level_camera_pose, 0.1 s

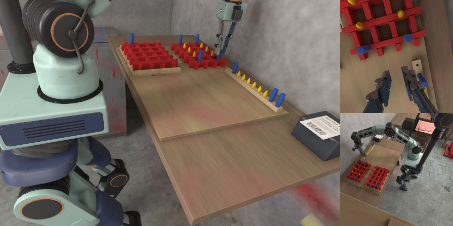R 251 293 885, 0 100 -1, 93 0 37, 26. Base. Camera 1273, 6 59 80, 100 -10 0
R563573471500600499593500537026 B500500500

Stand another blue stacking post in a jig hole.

R574575467501600499593500537026
